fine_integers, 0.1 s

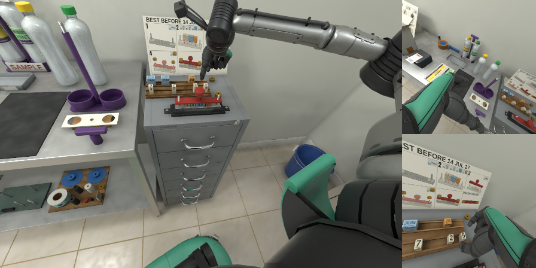R 572 -339 955, 20 9 -98, 60 -80 5, 25, tips 15 19 124, 15 75 125, 6 43 74, -10 40 66, -22 39 59. L 492 172 1191, 11 -72 -68, -88 -39 27, 96, tips 15 12 123, 21 -106 124, 4 -106 125, -13 -107 122, -28 -104 102. Base. Head -31 40. Camera 159 -44 1223, 51 -39 -76, -50 -86 10
57207,-33889,95461,-29430,-9852,-3419,2550,1540,1876,12450,1500,7543,12534,582,4310,7354,-980,3990,6575,-2171,3899,5917,49151,17174,119092,20949,-12068,6542,9600,1505,1196,12310,2111,-10563,12425,399,-10617,12530,-1256,-10692,12154,-2813,-10437,10222,0,0,0,-5412,6976

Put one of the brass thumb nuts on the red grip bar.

59947,-38133,93549,-28825,-12138,-2255,2191,1534,2175,12401,1544,7234,12486,625,4297,7321,-984,3988,6562,-2156,3901,5923,49120,17187,119113,20942,-12073,6546,9600,1503,1196,12310,2112,-10563,12425,399,-10616,12531,-1257,-10692,12153,-2814,-10436,10223,-5,2,2,-5397,6971
